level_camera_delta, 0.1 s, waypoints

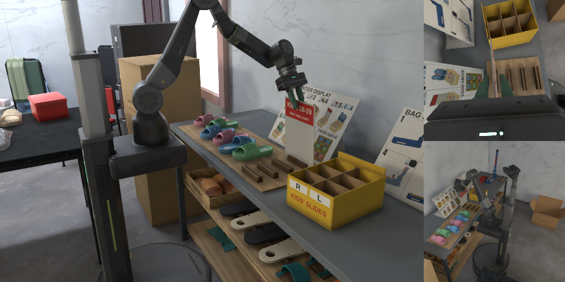R 319 361 1325, 25 86 -45, -91 4 -42, 24. Base. Camera 621, -1 35 94, 100 4 0

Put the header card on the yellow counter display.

R501508498500500500500 B500500500
